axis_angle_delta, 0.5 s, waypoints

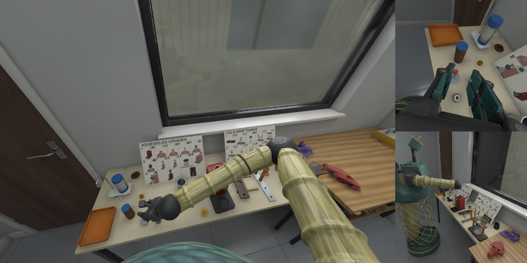R 329 345 150, 4 67 -74, 100 -7 0, 38. Base. Camera 133 26 842, 76 23 -60, 29 -96 0

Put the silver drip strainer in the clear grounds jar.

position: -0.7 2.5 -2.5; rotation: 0.20 -0.01 0.98 1.4
base: 0.0 0.0 0.0
